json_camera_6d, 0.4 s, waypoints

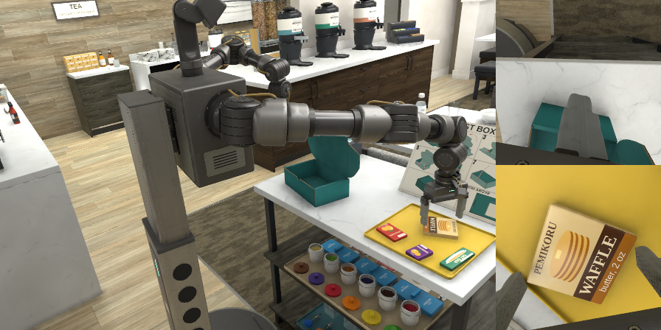R 602 163 1139, 10 91 41, -98 16 -13, 110. L 151 -124 1589, 10 91 40, 91 -25 34, 0. Base. Camera 719, -10 -91 -41
{"right": {"position": [0.602, 0.163, 1.139], "rotation": [0.183, 0.385, -0.905, -0.978, 0.162, -0.129], "gripper": 0.110}, "left": {"position": [0.151, -0.124, 1.589], "rotation": [-0.406, -0.335, 0.850, 0.909, -0.247, 0.337], "gripper": 0.000}, "base": [0.000, 0.000, 0.000]}

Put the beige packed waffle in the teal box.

{"right": {"position": [0.602, 0.171, 1.141], "rotation": [-0.366, 0.413, -0.834, -0.926, -0.068, 0.372], "gripper": 0.110}, "left": {"position": [0.151, -0.124, 1.589], "rotation": [-0.406, -0.335, 0.850, 0.909, -0.247, 0.337], "gripper": 0.002}, "base": [0.000, 0.000, 0.000]}
